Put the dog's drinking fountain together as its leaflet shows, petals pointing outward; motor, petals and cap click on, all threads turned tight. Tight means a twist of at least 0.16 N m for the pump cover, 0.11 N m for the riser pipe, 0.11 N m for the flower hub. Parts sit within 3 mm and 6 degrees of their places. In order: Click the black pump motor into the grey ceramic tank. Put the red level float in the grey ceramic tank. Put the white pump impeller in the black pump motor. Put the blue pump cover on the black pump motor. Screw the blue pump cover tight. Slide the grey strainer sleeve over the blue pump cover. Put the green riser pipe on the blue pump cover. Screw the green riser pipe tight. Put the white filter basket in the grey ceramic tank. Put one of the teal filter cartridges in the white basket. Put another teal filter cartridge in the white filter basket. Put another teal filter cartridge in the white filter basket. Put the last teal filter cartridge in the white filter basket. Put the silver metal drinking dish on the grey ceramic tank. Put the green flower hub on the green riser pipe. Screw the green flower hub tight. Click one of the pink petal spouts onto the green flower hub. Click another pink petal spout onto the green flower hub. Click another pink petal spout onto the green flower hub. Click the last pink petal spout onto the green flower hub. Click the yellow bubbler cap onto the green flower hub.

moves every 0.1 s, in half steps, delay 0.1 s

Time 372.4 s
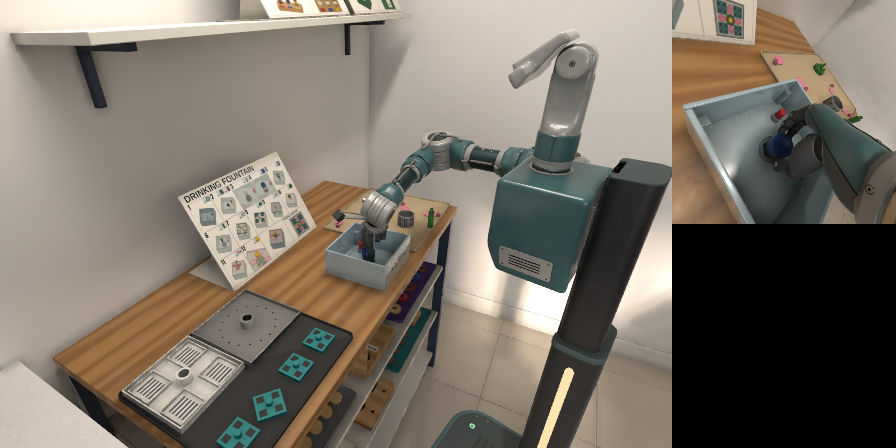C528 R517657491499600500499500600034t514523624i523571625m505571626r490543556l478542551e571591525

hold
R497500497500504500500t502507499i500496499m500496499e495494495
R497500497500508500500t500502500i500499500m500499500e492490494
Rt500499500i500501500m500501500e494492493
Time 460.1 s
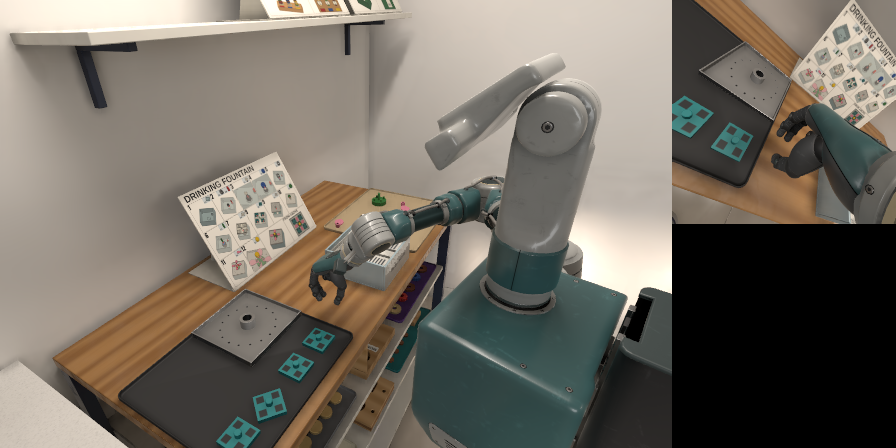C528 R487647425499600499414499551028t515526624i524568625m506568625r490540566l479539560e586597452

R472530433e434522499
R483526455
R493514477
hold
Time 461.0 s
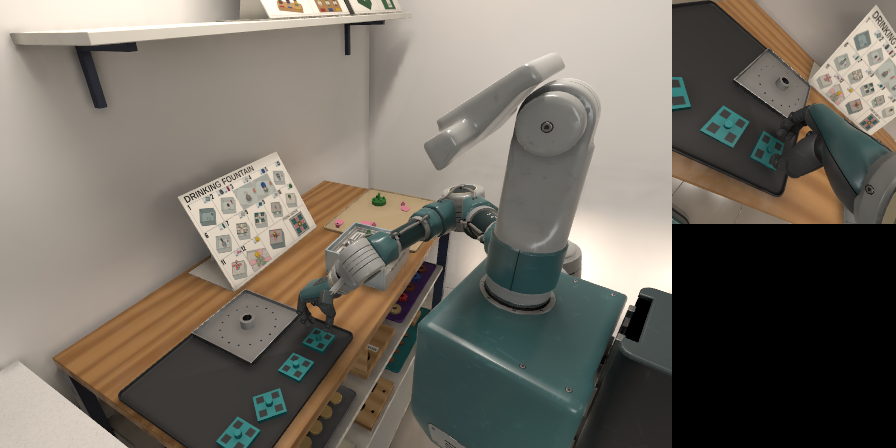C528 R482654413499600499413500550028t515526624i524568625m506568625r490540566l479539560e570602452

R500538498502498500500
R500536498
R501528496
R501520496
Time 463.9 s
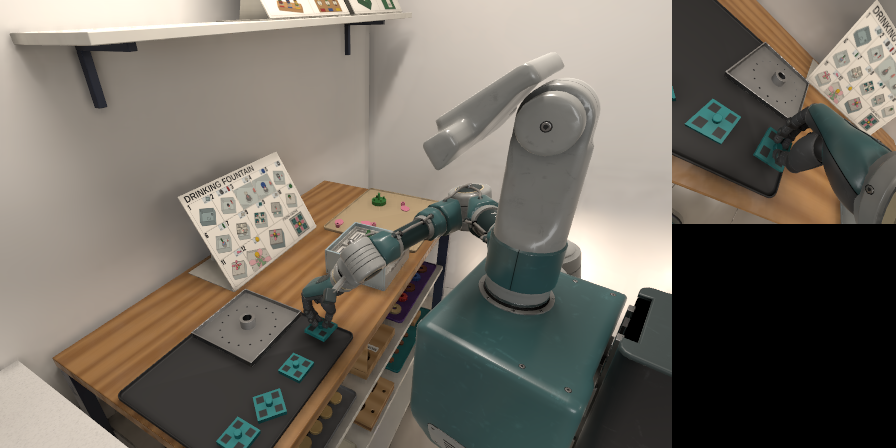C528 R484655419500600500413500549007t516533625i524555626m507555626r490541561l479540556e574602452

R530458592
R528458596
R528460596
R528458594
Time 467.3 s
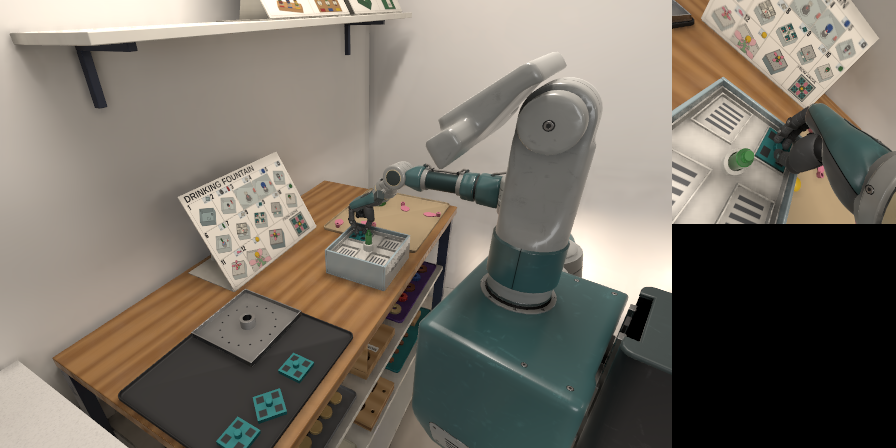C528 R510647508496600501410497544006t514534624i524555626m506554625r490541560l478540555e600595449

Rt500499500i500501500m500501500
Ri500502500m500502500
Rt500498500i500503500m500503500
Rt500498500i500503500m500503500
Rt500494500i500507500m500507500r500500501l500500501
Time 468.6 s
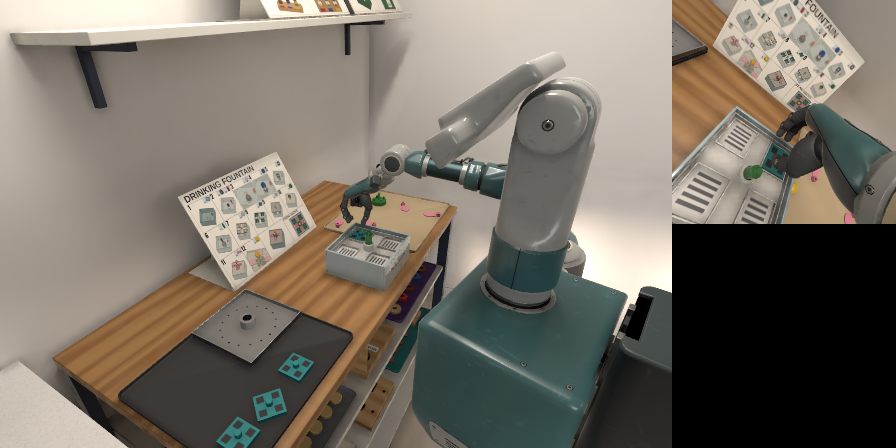C528 R506632496497600501410497544028t515525624i524568626m506568625r491540565l479539559e603590448

R464508399500502498500
R466516397
R466518397
R466518397498502500500
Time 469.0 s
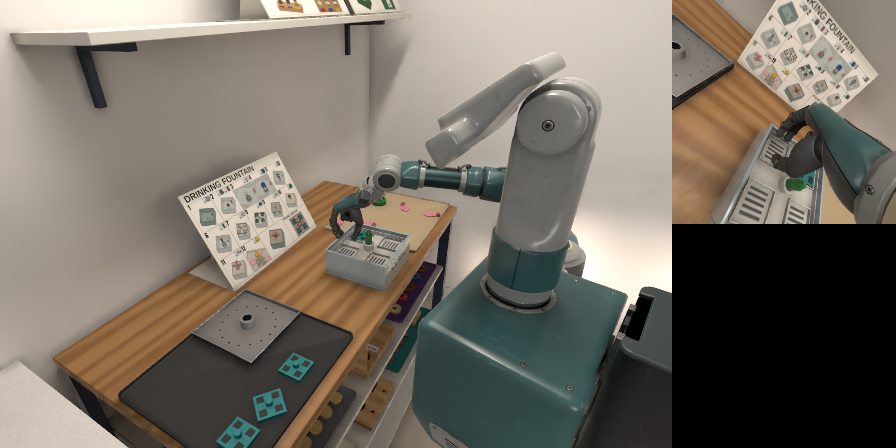C528 R499634475497600501411497546028t515525624i524568626m506568625r491540566l479539560e604591448

R464518398e475502508
R464520398e467502510
R464520399500500498500e460506511
R466520399500502498500e449510512
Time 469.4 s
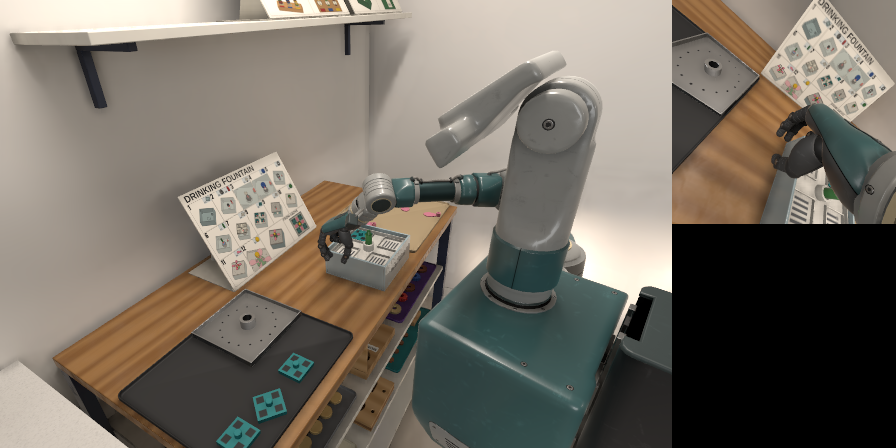C528 R492638454497600500412498547028t515525624i524568626m506568625r491540566l479539560e599591450

R466518397e447510512
R466520397e439514510
R464520398e428518509
R464520399500502498500e419518506
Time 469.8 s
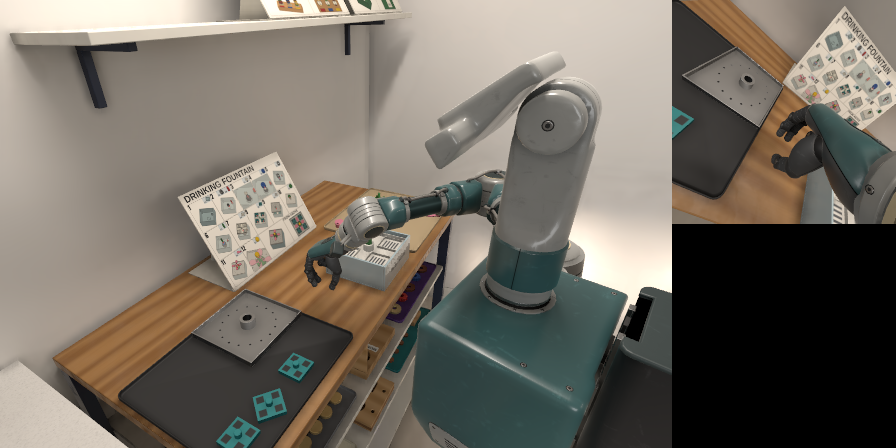C528 R485642433498600500412498548028t515525624i524568626m506568625r491540566l479539560e587594452

R466522399e412516502
R466522399
R466522399500502500500
R467524401
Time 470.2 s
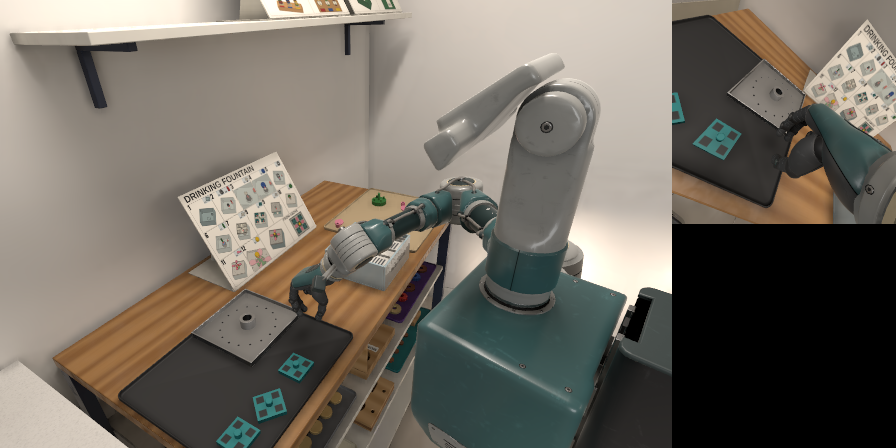C528 R477647412499600500413499549028t515525624i524568626m506568625r491540566l479539560e568598453

R468524407e409524478
R475522428
R485518452
R495510477500502498500
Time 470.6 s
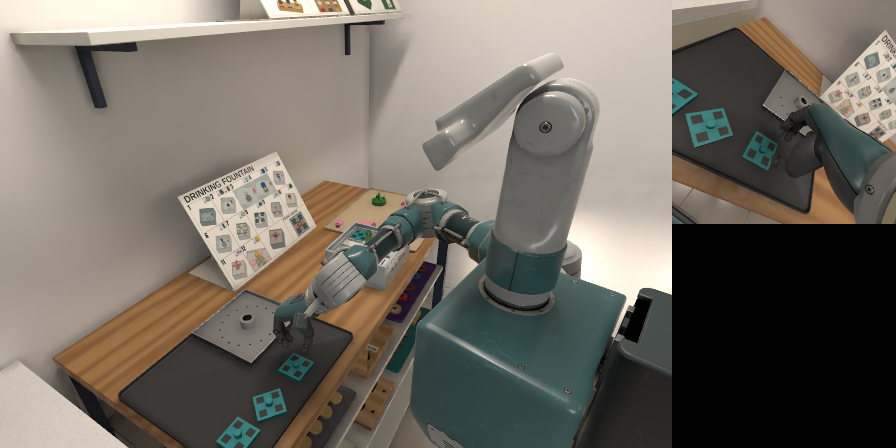C528 R471652395499600500413499549028t515525624i524568626m506568625r491540566l479539560e548603448

hold
R500498498500500500500
hold
R500504498
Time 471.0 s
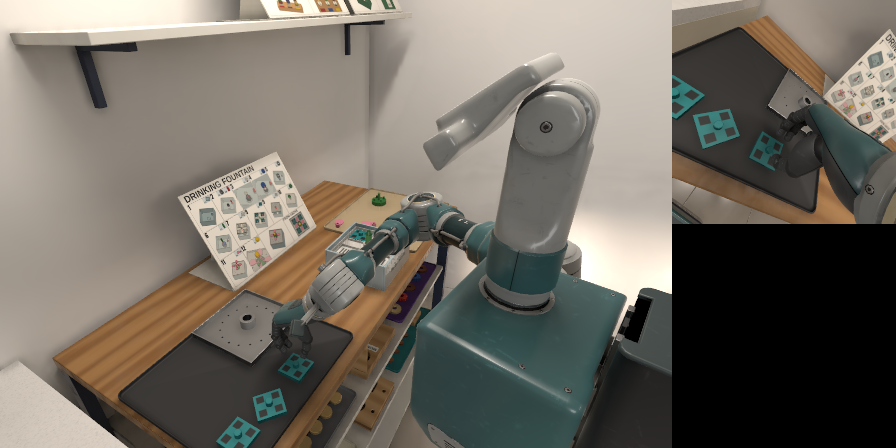C528 R471653394499600499413500550028t515525624i524568626m506568625r491540566l479539560e545604447

R499514496
R501526496
R501530496
R501530498t500504500i500495499m500497500
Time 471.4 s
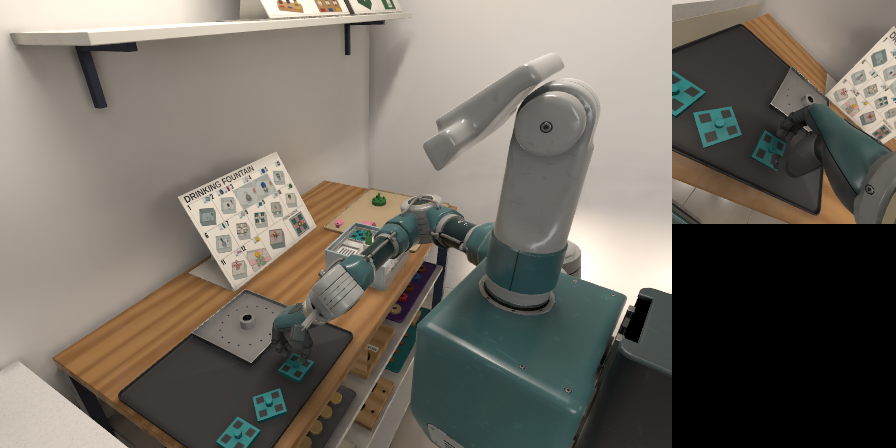C528 R471656393499600499413500550028t515525624i524568626m506568625r491540566l479539560e546606447

R500526498t500505500i500494499m500496500
R500520498i500495500m500496500
R501510498t500504500i500496500m500496500
Rt500503500i500496500m500496500
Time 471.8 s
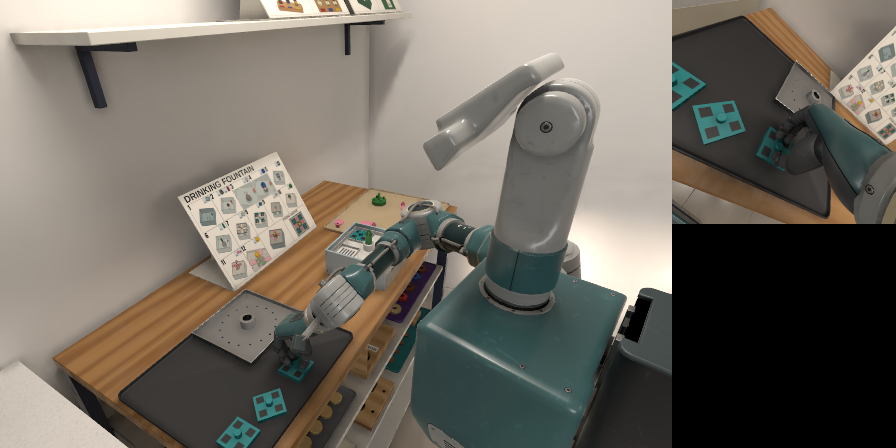C528 R471661393499600499413500550019t515530624i524563625m506565625r491540566l479539560e546609446

R501500496t500503500i500495500m500496500
R499500496t500504500i500496500m500496500
Rt500504500i500496500m500496500
Rt500504500i500495500m500496500
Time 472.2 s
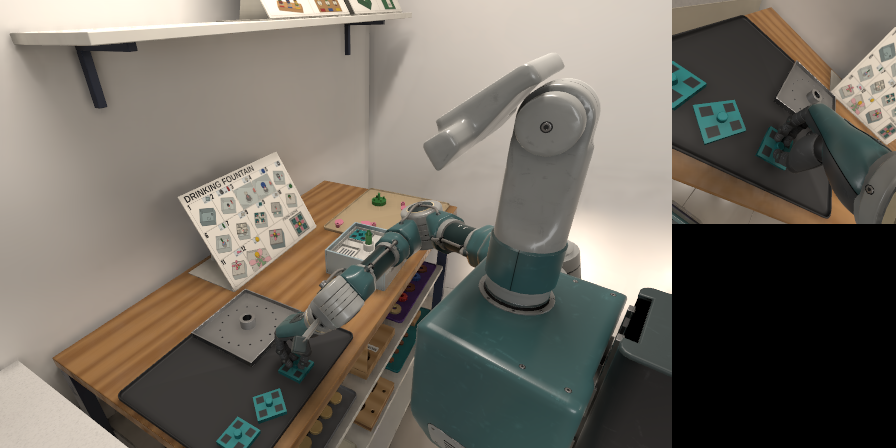C528 R471662393499600499413500550009t515534624i524557625m506559625r491540566l479539560e546610446

Rt500499500i500495500m500498500
Rt500504499i499499499m500499499l500500499
Rt500505498r499501498l500500498
Rt501507498i499499499m500498499r500500497l500500497
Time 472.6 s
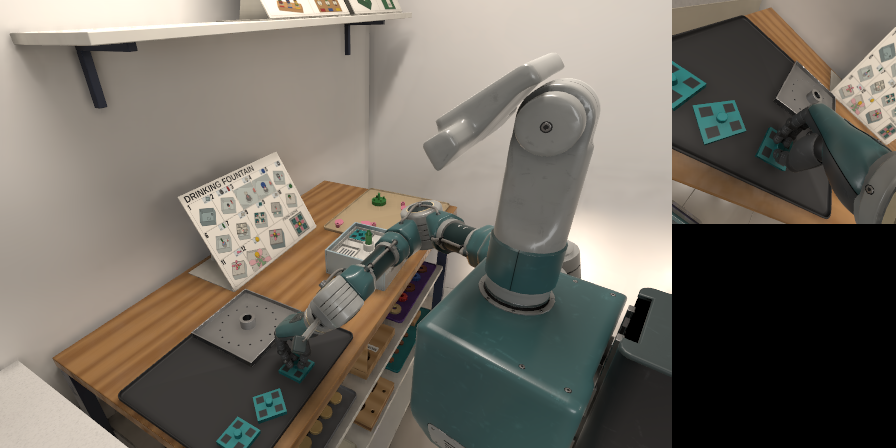C528 R471661393499600499413500550007t515534624i524555625m506558625r491540565l479539559e546610446

Rr500500497
Rt501504499m500497499r500500497l500501498
R502482501e503482505
R504458509
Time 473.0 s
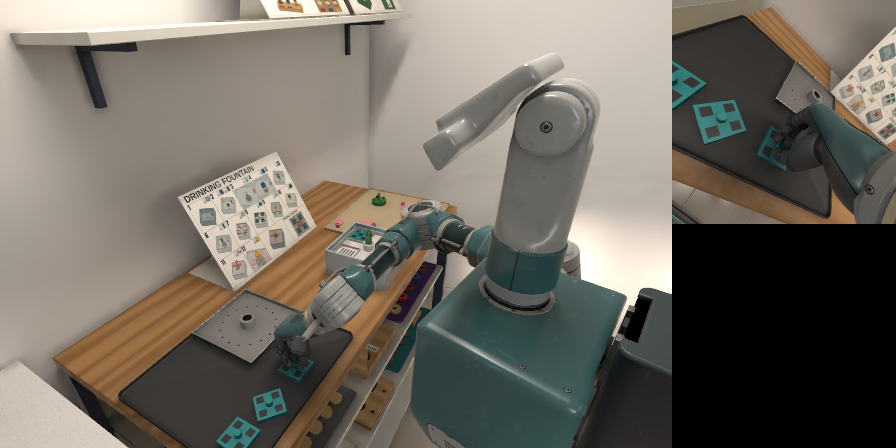C528 R471661393499600499413500550007t515535624i524556625m506558625r490540562l479540556e546610446

R510442535
R519440563
R528446586
R530456596500498500500e600460524
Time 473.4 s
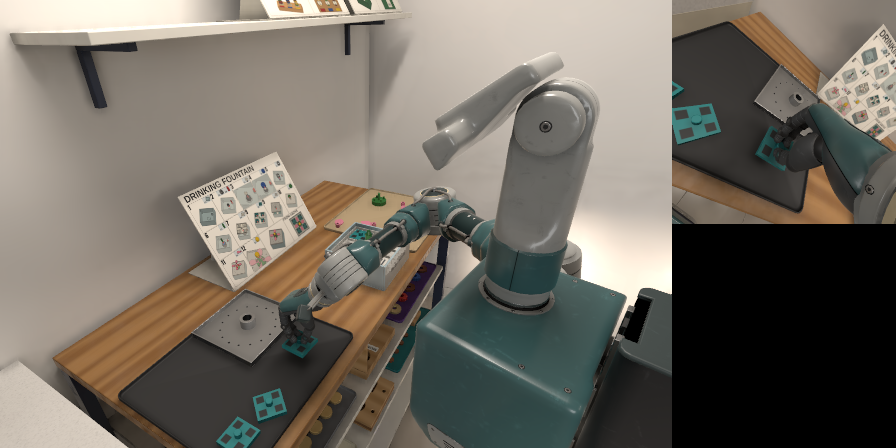C528 R474650403499600500413500550007t515535624i524556625m506558625r490540561l478540556e553602450

R531464599e598466514
R532470601e598476508
R532474601e593482501
R532476603e585482497
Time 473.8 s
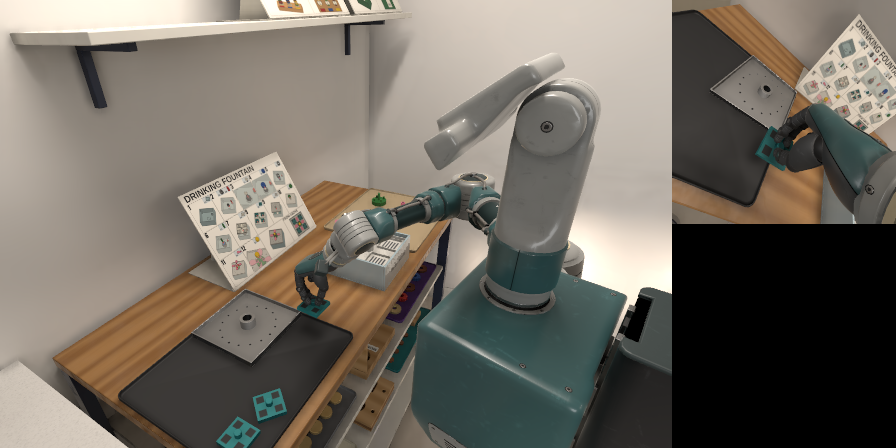C528 R481643425500600500413500549007t515535624i524556625m506558625r490540561l478540556e574595453

R532478603e574484493
R532480603e566488491
R534482603502498500500e555492489
R534484603t499505499r500501499l501500499e547494489
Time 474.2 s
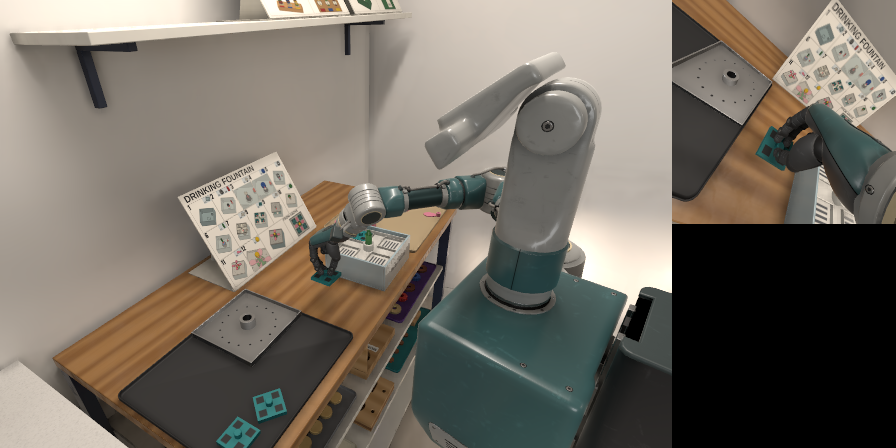C528 R487639448500600500413500549007t515535624i524556625m506558625r490540561l478540556e590592452

R532488603e539494491
R533494605
R534502603
R533510599
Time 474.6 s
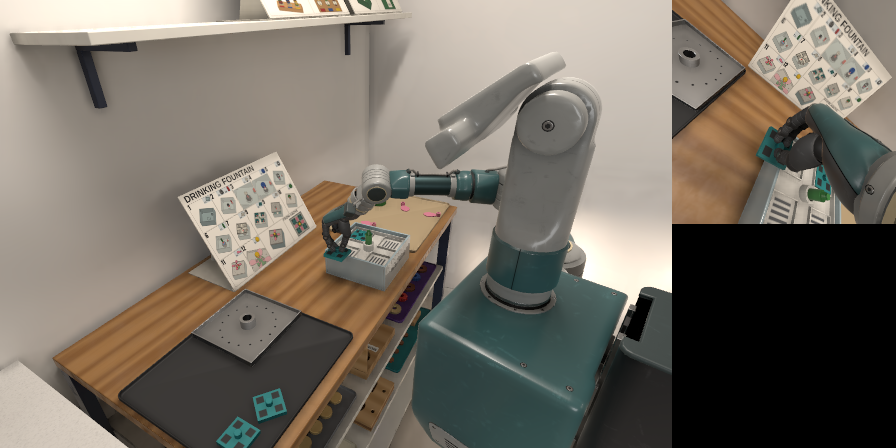C528 R494637471500600500412500548007t514535624i524556625m506558625r490541560l479540555e598591450

R526524576
R517532547502498500500
R506528519
hold
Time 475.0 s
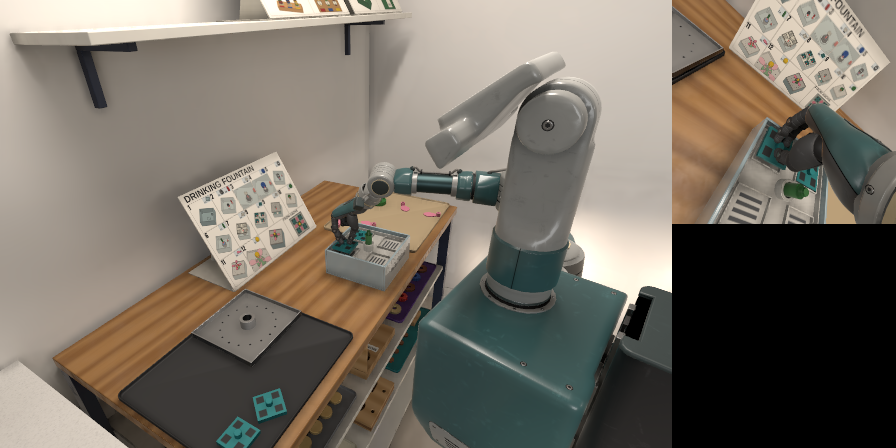C528 R499641485500600500412500547007t514535624i524556625m506558625r490541560l479540555e600593449

hold
hold
R502502500500504498500
R502506500499508496500
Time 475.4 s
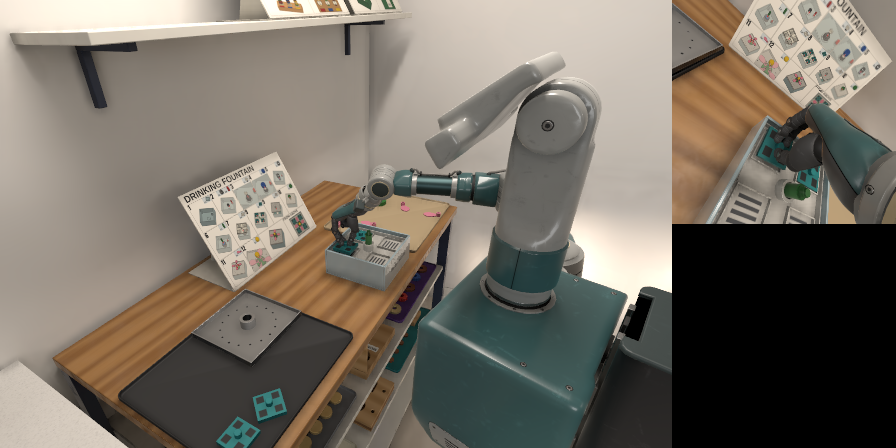C528 R499643486500600500412500547007t514535624i524556625m506558625r490541560l479540555e600593449

R500510498
R499512496t501505499m500497499
R501514496
R501514496
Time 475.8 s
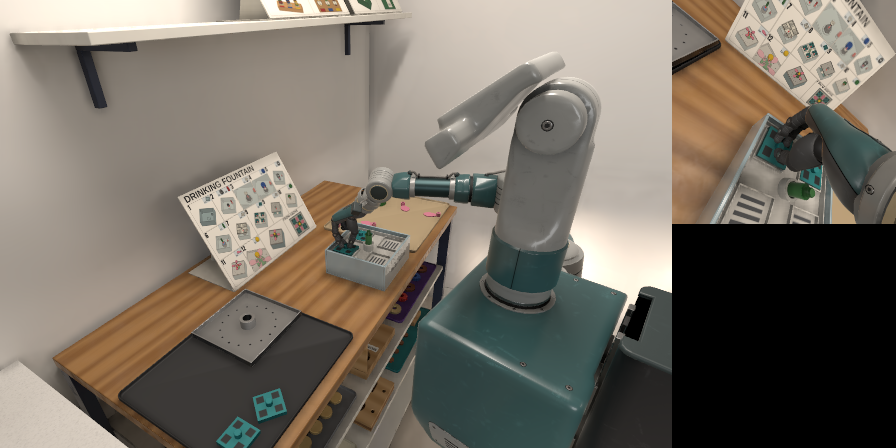C528 R499646486502600500413501550007t515535625i524556625m506558625r490541560l479540555e599594450

hold
R500502498
R500500498
hold
hold
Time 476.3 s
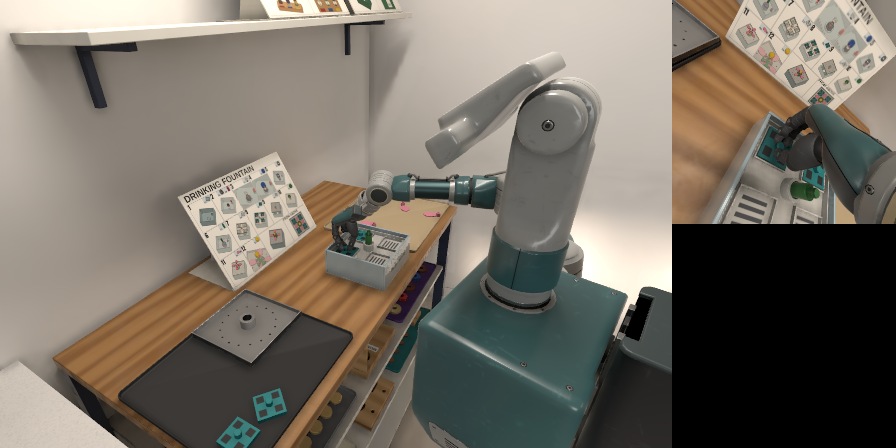C528 R499647486502600500414501550007t515535625i524556625m506558625r490541560l479540555e599594450

hold
hold
R501502496
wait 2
R500500498t501503499m500498499
R500498498t500501500i500499500m500499500
Rt500499500i500501500m500501500
Rt500499500i500502500m500502500
Rt500498500i500502500m500502500
Rt500498500i500503500m500503500
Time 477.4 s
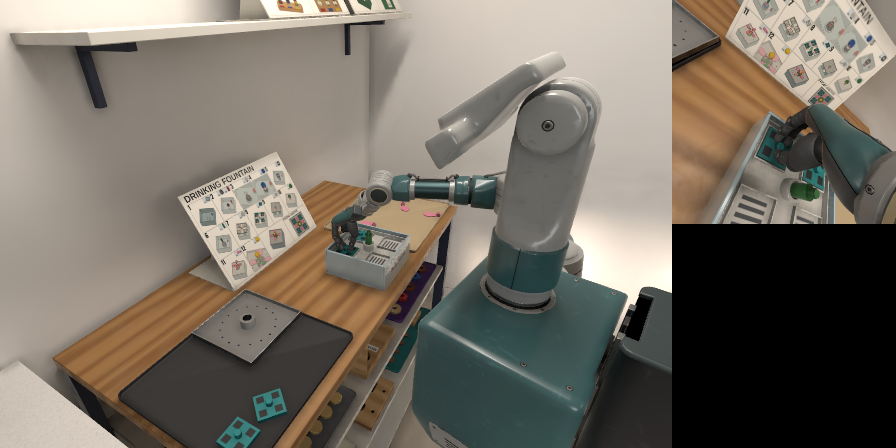C528 R499647486502600500414501550010t515534625i524557625m506559625r490541560l479540555e599594450

R501498496t500495500i500507500m500505500r500500501l500500501
R501492494t500494500i500508500m500506500r500500502l500500502
R498474492r500499504l500499503
R493462479t500499500m500501500
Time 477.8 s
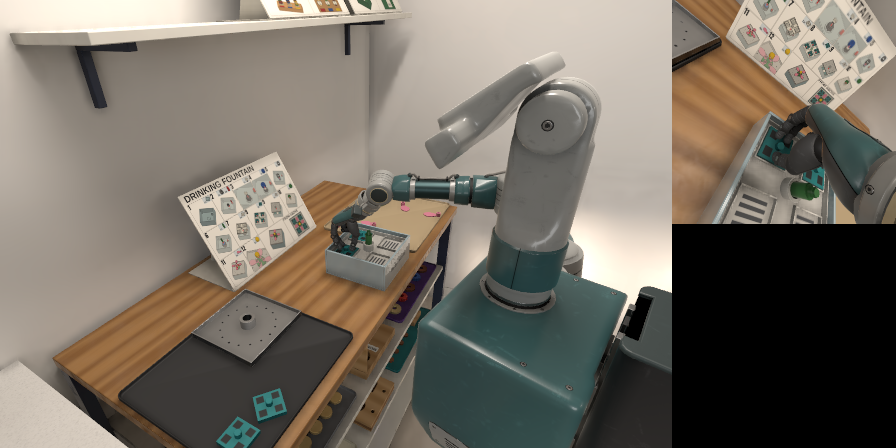C528 R499647486502600500413501550020t515529625i524563625m506564625r490541561l479540556e599594450

R482464449t500498500i500503500m500502500l500499502e499484502
R473474420500500500500m500502500r500500502l500500502
R467486401
R463496394
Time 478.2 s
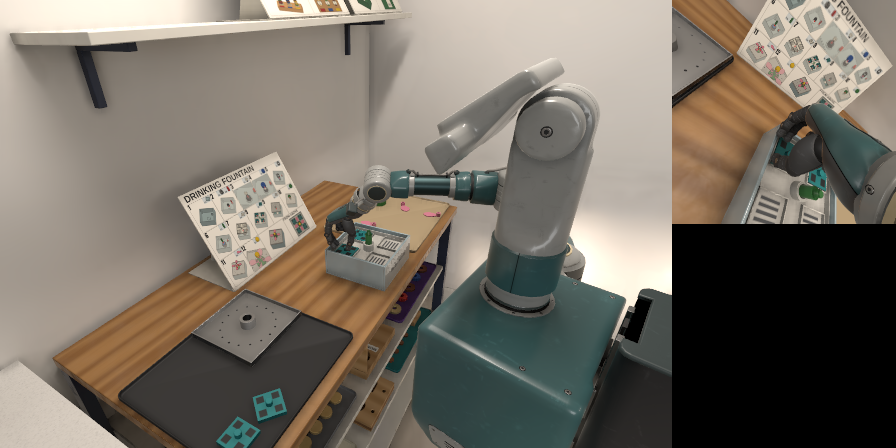C528 R496641476501600500414501550026t515526625i524568625m506567625r490540565l479539559e598592450

R462502392
R462506392
R464508391499500502500
R464508391
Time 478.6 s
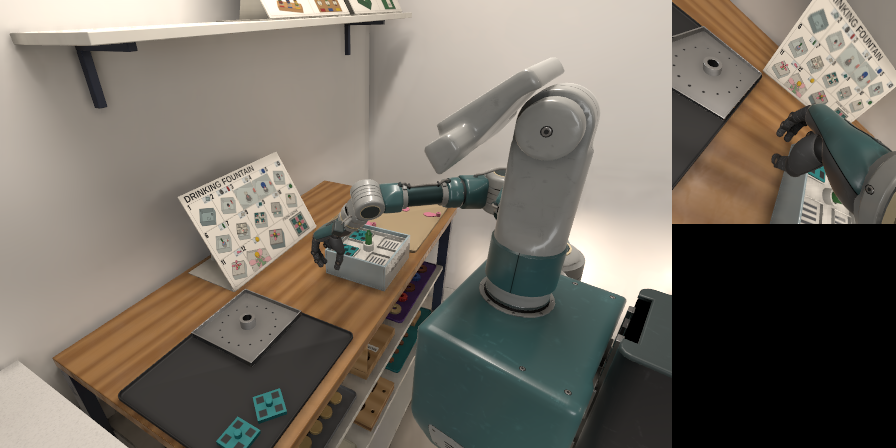C528 R487641451501600500414501550027t515526625i524568625m506568625r490540566l479539560e592592451

R464506391e436504507
R462506392e425502505
R462508392e418504503
R464508391
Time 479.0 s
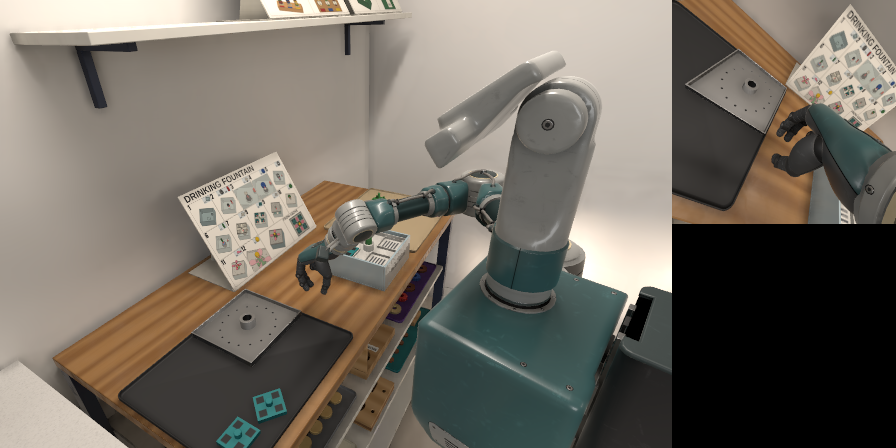C528 R481642432500600499414501551027t515526625i524568625m506568625r490540566l479539560e579594453

R465506393
R464508391
R464510391500498500500
R464512391e396516469
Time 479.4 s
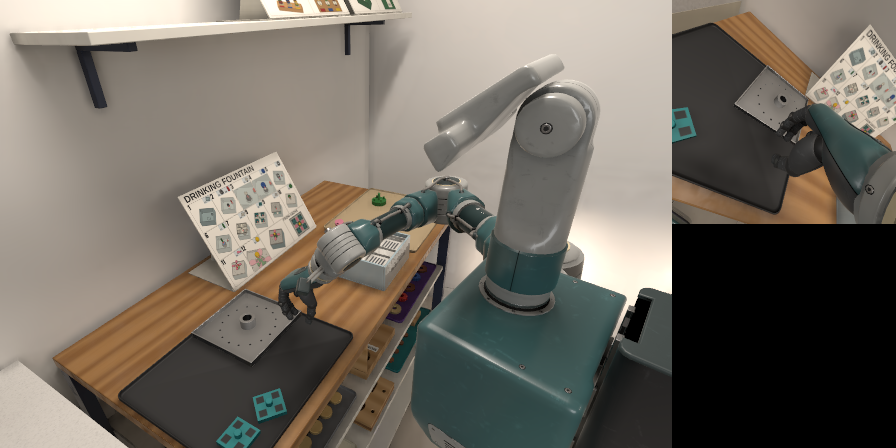C528 R472644407500600499414501550027t515526625i524568625m506568625r490540566l479539560e559597452

R464514391e394512461
R464516391500500502500e396516452
R465518393e401520445
R468524405
